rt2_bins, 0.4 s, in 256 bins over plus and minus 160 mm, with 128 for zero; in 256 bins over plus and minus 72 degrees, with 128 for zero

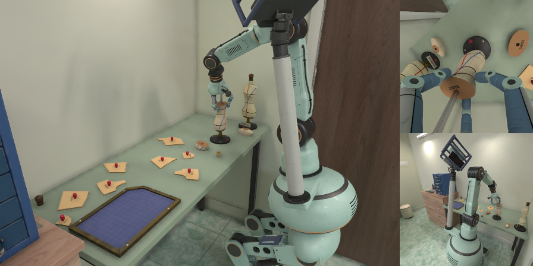R 374 -99 193, 5 -35 -94, 84 52 -15, 53, tips 0 -38 147, 22 13 143, -34 20 147. Base. Camera -317 1100 631, 52 -76 -39, -83 -56 0

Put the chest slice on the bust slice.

0 132 158 159 132 129 108 106 128 122 128 139 134 130 124 130 128 128 128 128
